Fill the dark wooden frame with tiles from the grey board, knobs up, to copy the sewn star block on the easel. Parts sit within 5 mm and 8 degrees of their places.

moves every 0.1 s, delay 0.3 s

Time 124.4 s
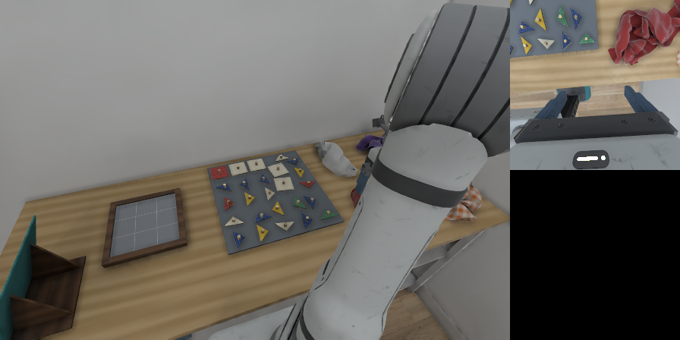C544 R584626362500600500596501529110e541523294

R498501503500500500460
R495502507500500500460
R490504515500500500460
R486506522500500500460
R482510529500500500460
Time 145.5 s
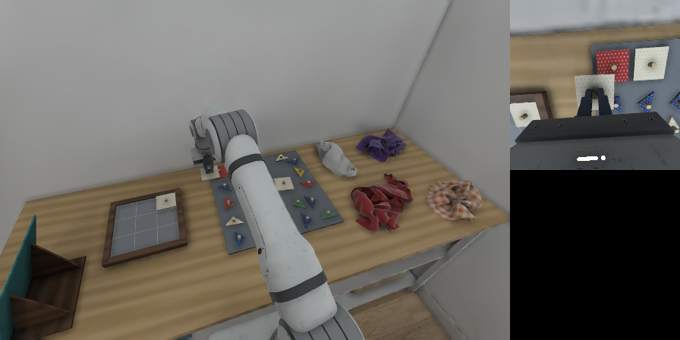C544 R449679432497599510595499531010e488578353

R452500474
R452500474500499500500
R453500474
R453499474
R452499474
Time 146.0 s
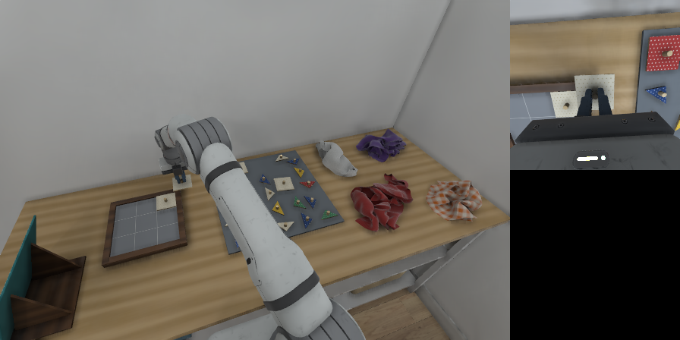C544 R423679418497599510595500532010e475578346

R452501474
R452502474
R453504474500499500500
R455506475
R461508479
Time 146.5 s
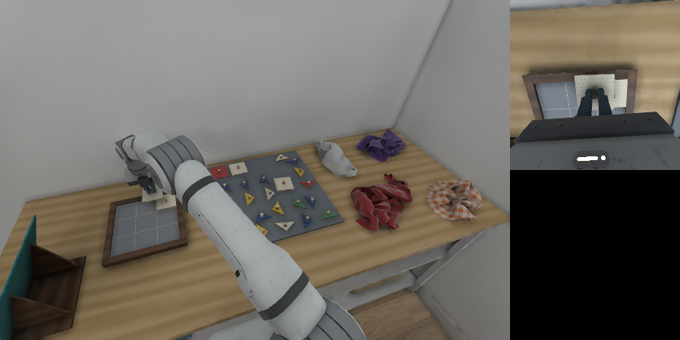C544 R397680404497599510594500533010e461584338

R471508484
R482506490
R491504495500499501500
R497503499
hold
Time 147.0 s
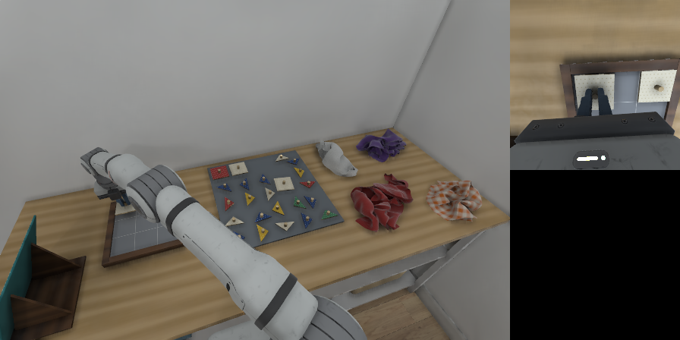C544 R377683392497599510594499534010e450599332

hold
hold
R500503499
R500507499
R500509499500501500500
R500508499
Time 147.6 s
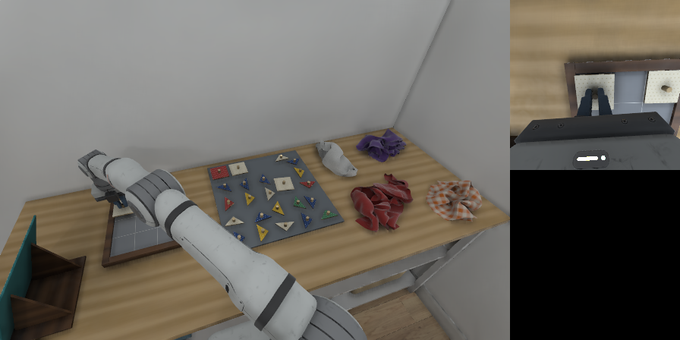C544 R375684392496599510594500534010e449601331

R500506500
R500504500
R499503501
R499503501
R499502500
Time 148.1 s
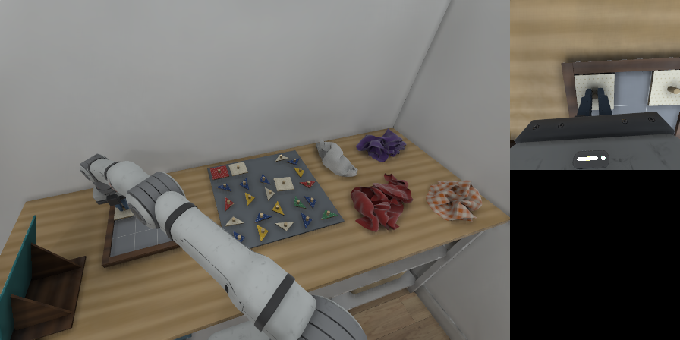C544 R375688391496599510594500534010e448603331

hold
hold
R500500500500500500511
hold
hold
hold
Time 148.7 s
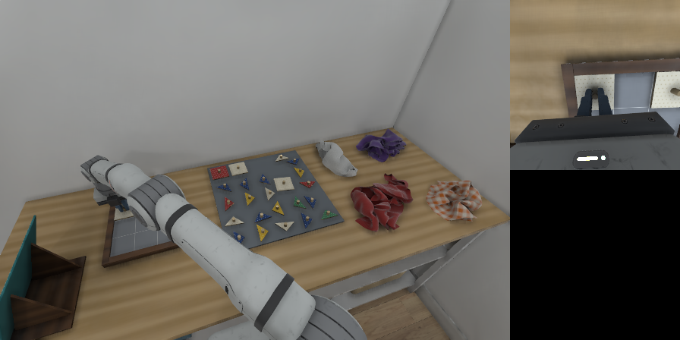C544 R375690392496599510594500534010e448605332

R500498500
R500495500
R500490500
R501485499
R504483500
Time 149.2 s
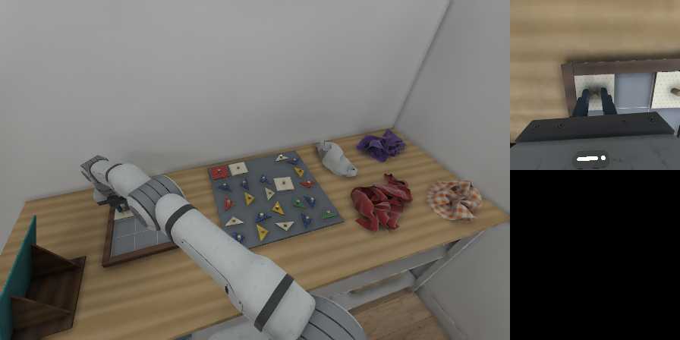C544 R375690392496599510594500534021e448605332

R509483502
R520486505499500500500
R532490508
R542494510499501499500
R549497511499501499500
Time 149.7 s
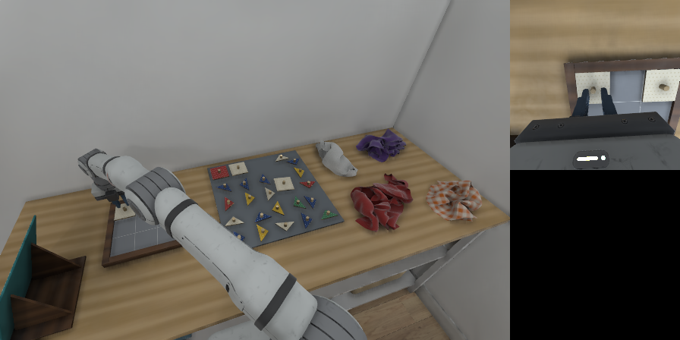C544 R377682392496599510594500534021e449598331

R553499512
R554500513499501499500
R554500513
R553500513499500499500
R554499512499500500500
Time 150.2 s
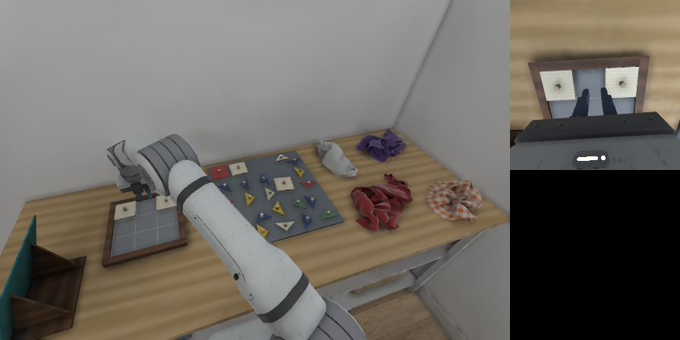C544 R399680397497600508594500533021e461579335

R554499512499501500500
R553499513499501499500
R553500513499501499500
R553500513499501499500
R554499512499501499500
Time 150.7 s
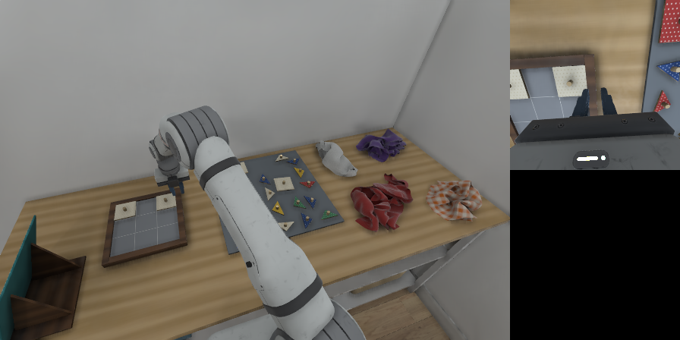C544 R428680404497600507595501532021e475568340

R553500512
R553500513499500499500
R553499513
R554500512499501500500
R554500512499501500500
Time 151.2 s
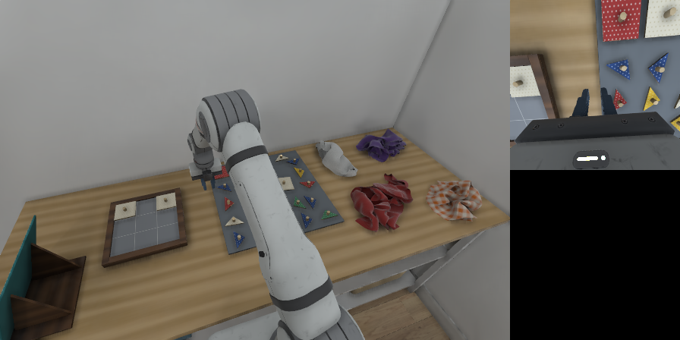C544 R454680411498600505595500530021e490562344

R553499513499501499500
R553499513499501499500
R553500513499501499500
R553501512
R553503513499501499500
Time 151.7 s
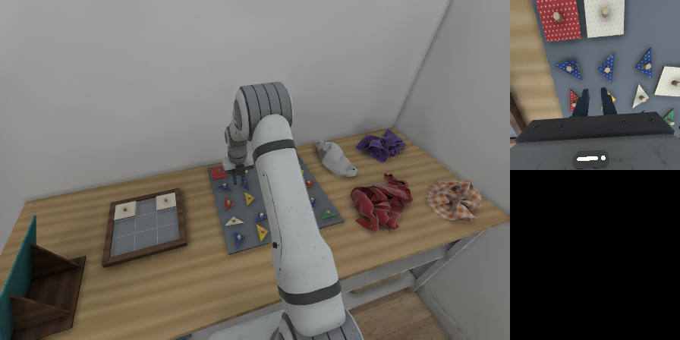C544 R483680418498600503596501530021e506560349

R552506512
R551509512
R544510510499500500500
R533511507
R520509505499501499500
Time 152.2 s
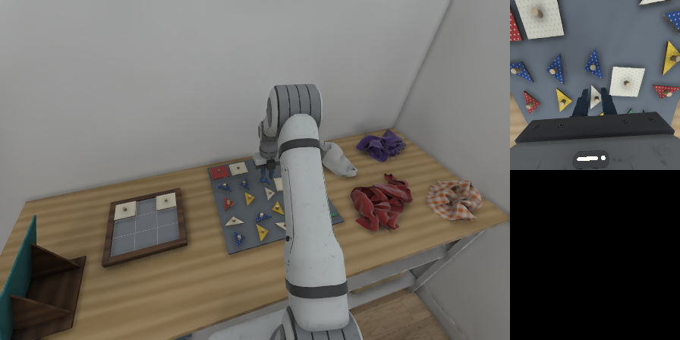C544 R515681425499600501596500528021e521563353

R510507502
R503504501
hold
hold
hold
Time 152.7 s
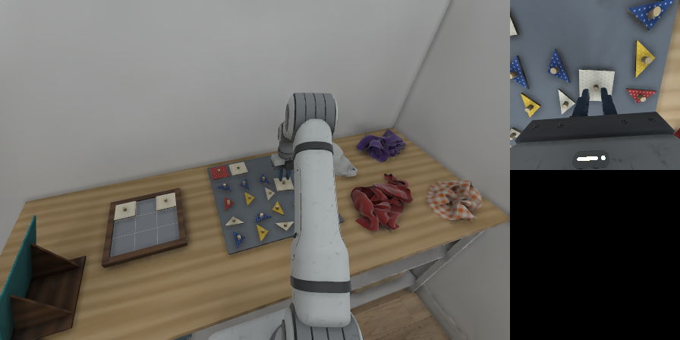C544 R530686429500600500596500527021e529569357

R500504500
R501508500
R501510500
R501510500
R500509500
R500507500
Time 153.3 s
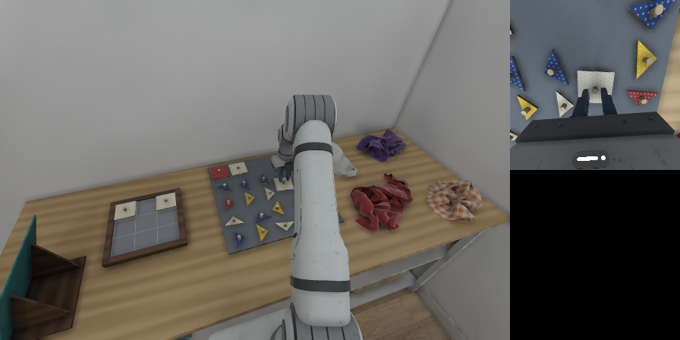C544 R531688429500600500596500527021e529571358

hold
hold
hold
hold
R500500499500500500478
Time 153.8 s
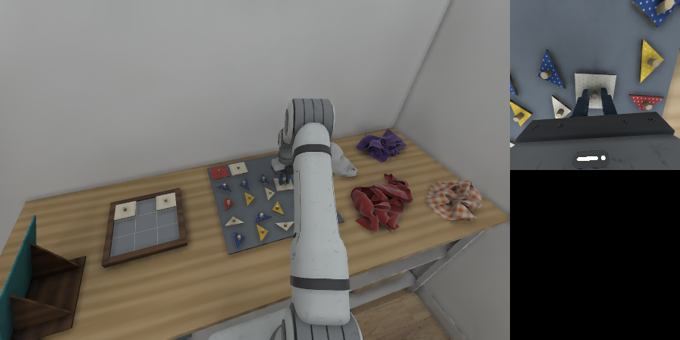C544 R531693429500600500596500527021e529573359

hold
hold
hold
R500499500
R500495500
R500491500
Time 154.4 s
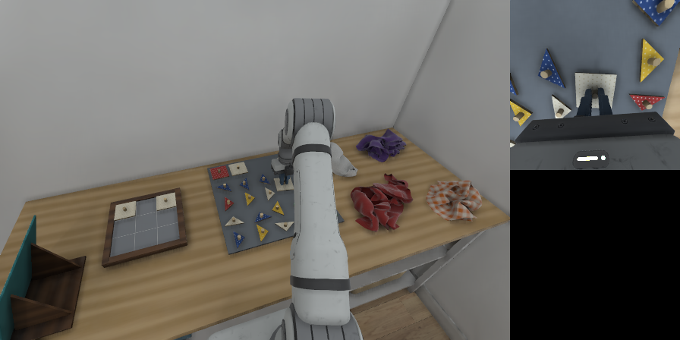C544 R531692429500600500596500527011e529573359

R498485499
R494480497500499500500
R485478492
R475480485500499500500
R466485480500498500500
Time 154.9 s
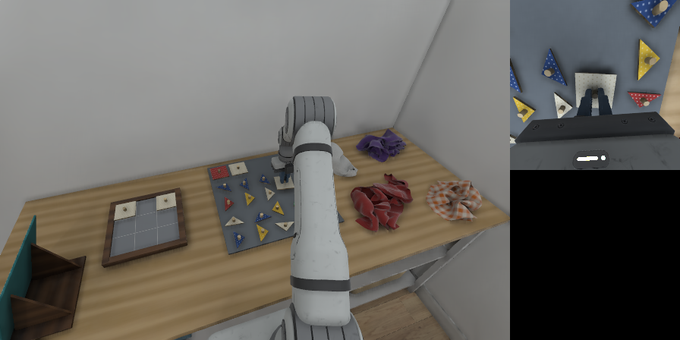C544 R531689429500600500596500527011e529571358

R459491477
R455496475500498500500
R454498474
R455499474499498501500
R455499474500498501500
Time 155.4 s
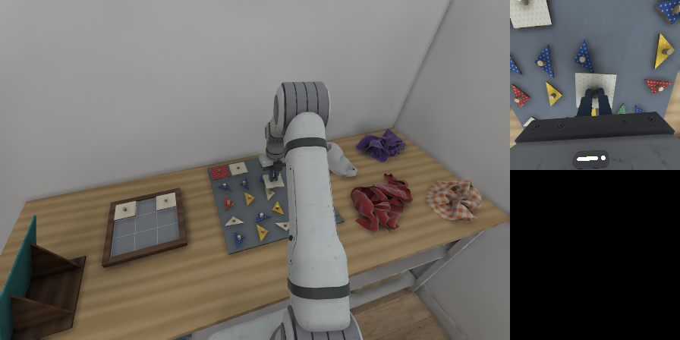C544 R516680421500600500596500530011e521560351

R455500474500498500500
R454500474500498500500
R455500474
R455500474499498501500
R455499475
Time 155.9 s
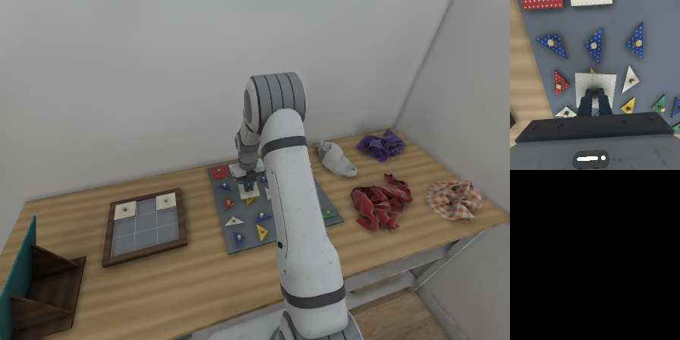C544 R491680407500600500594499533011e508554344

R455499475500498500500
R455500474500498500500
R454500474500498500500
R454500474500498501500
R455500474
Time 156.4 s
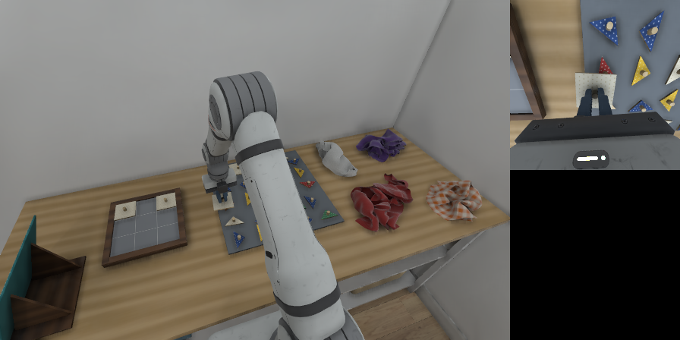C544 R467680393500600500593500536011e494552337

R455501474500498500500
R455503474
R457505475500498501500
R460507478500498501500
R468508482
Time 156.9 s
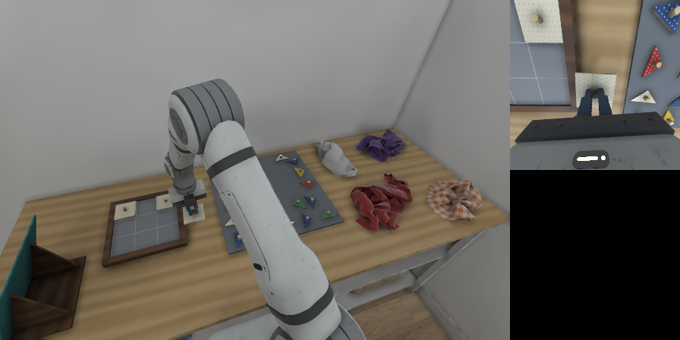C544 R442680379500600500592499539011e480553330

R476508487499499500500
R487505492
R495503497500499501500
hold
hold
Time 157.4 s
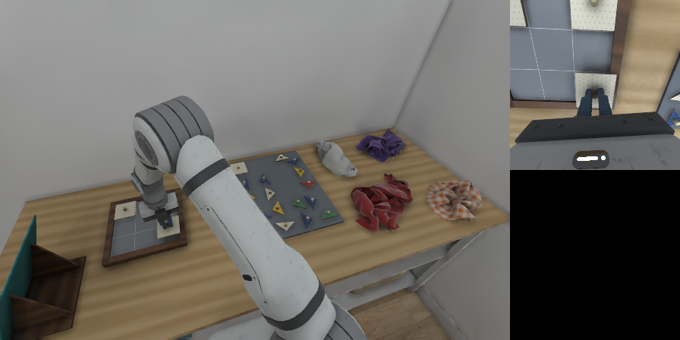C544 R424683368500600500591499542011e469557325

R500500500
hold
R501501500
R501503499
R502506499
R501508499
R501509499
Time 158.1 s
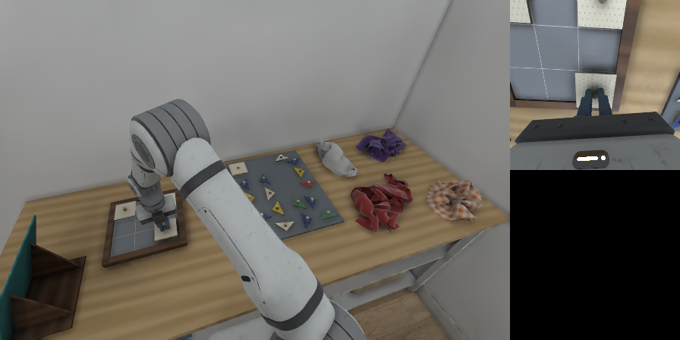C544 R422685367500600500590500543011e468558325

R501507499
R501505499
R501503500
R501503499
hold
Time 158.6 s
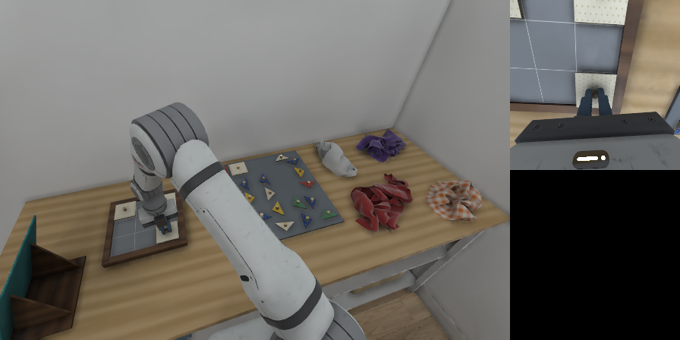C544 R422689366500600500590500543011e467560326

hold
hold
R501500500500500500511
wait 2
R500500500
hold
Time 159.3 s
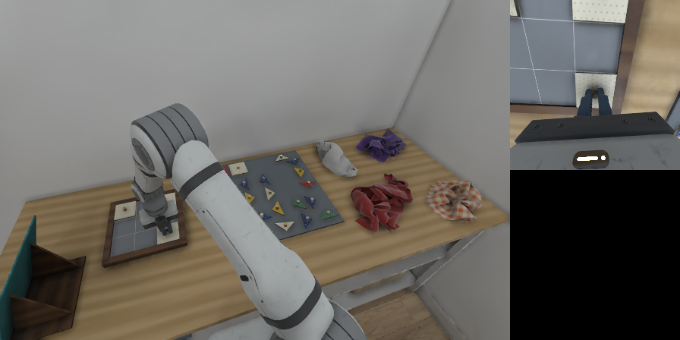C544 R423690366500600500591500542011e467560326

hold
R500498500
R500495500
R500490500
R500486500
R502484502
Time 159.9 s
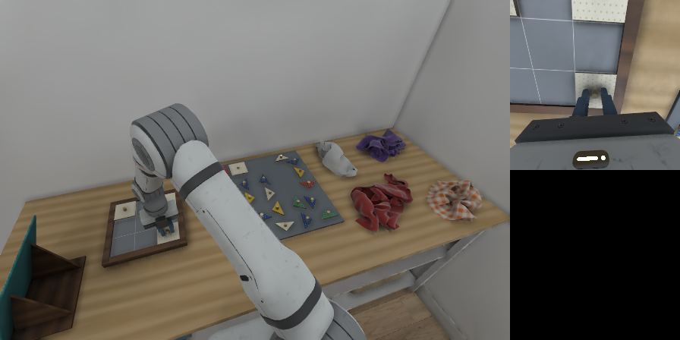C544 R423690366500600500591500542022e467560326

R505484507
R510486516500499500500
R517490525
R522495533501499500500
R526498539501498500500
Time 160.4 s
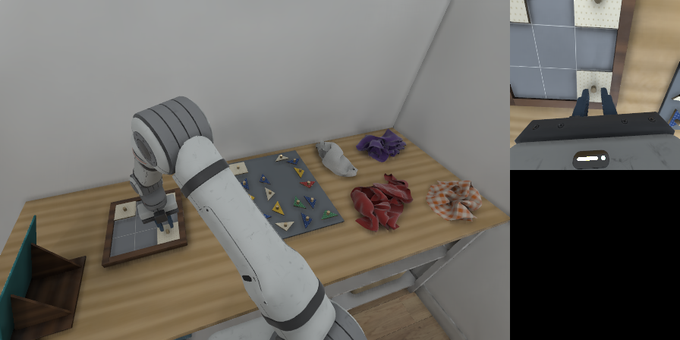C544 R424683368500600500590500543022e470556325

R528500542
R528500543500499500500
R528500543501499500500
R528500542501498500500
R529500542
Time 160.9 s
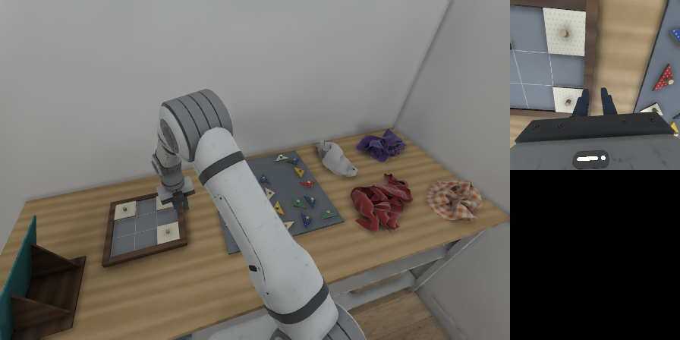C544 R435680386499600501589500545022e478558333

R528500543501499500500
R528500542501499500500
R528500542
R528500542501498500500
R528500542
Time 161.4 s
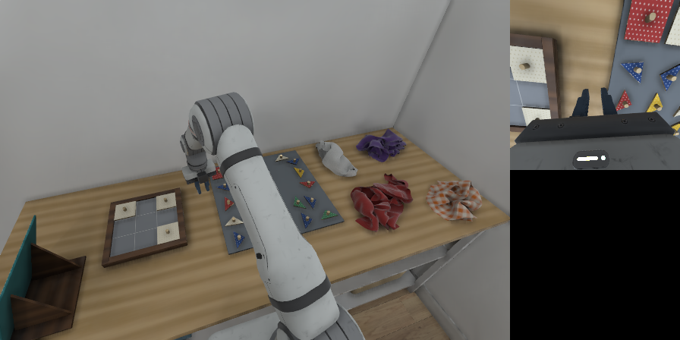C544 R449680407499600501588500547022e487564344

R528501542501499500500
R528503543501499500500
R528506542
R527508540501499500500
R523510534501498500500
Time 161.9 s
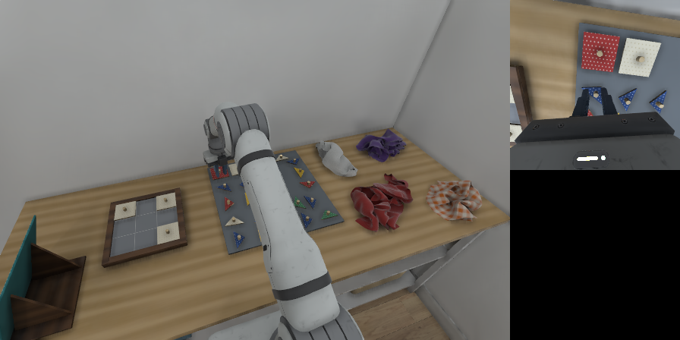C544 R466680432499600502587500549022e495576355

R517510526
R511509516
R505506508
R502503503
R500501500500499500500
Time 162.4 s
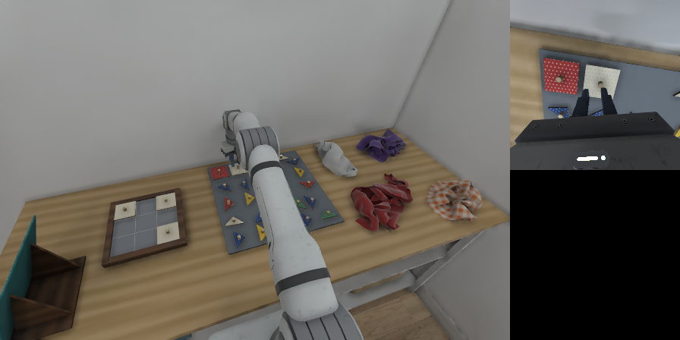C544 R479685451498600502586500552022e502596365

hold
hold
hold
R500503500
R500507499
